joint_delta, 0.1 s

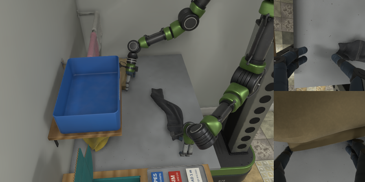R joints -2 25 45 43 -58 87, 626 -139 20, 9 -4 -99, -28 -96 1, 119, tips 0 -68 146, 12 68 147, -12 68 147. L joints 45 3 85 42 -115 51, 394 401 85, 14 -14 -98, 0 -99 14, 54, tips 0 36 146, 12 -35 147, -12 -35 146. Torso joints 717. Base. Camera 600 996 1001, -1 -73 -68, -100 4 -3

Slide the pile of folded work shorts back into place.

R511513480505476458497t500502500i500499501m500500500 L500500500500500500501i500500500m500499500 B500500500
